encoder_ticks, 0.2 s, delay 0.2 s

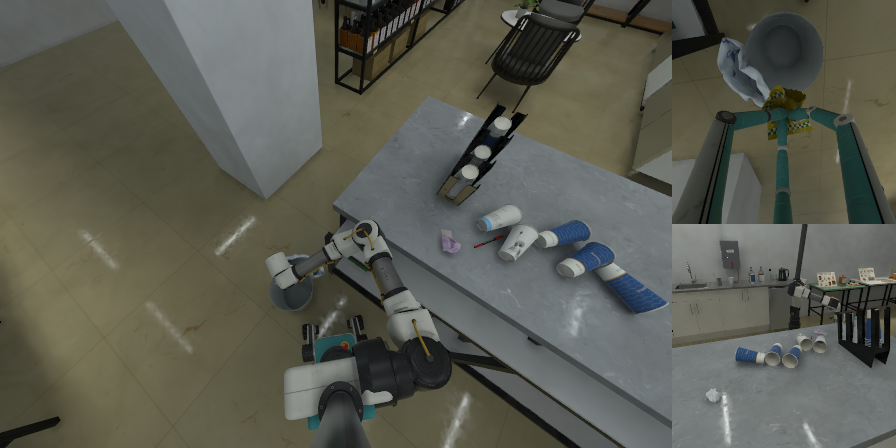R joints 84 0 -115 100 61 -63 15, 466 215 635, 13 14 -98, -12 98 13, 3, tips 0 -1 198, 4 10 200, -11 3 201. Torso joints 260. Base. Head -9 63. Camera 143 -12 1764, 44 -7 -89, -15 -99 0
3006,2044,736,3188,2740,1330,2220,3,0,-1,198,4,10,200,-11,3,201,260,0,0,2048,1949,2765

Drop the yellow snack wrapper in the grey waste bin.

2833,2004,636,2995,2549,1468,2245,4,0,9,195,-7,-4,193,6,-4,193,260,0,0,2048,1949,2764
